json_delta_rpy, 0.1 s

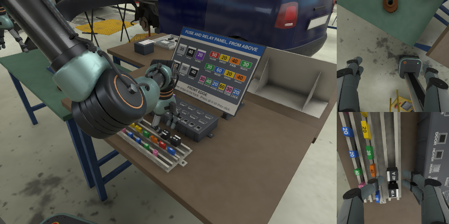R 354 -444 924, 5 -2 -100, 90 -44 5, 38, tips 0 -28 145, 12 27 146, -12 27 147. L 514 360 1084, 0 0 -100, 0 -100 0, 126, tips 0 75 145, 12 -74 147, -12 -74 147. Base. Camera -226 -625 1442, 78 23 -59, 29 -96 1

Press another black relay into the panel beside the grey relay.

{"right": {"position": {"x": 0.3, "y": -0.1, "z": -6.2}}}
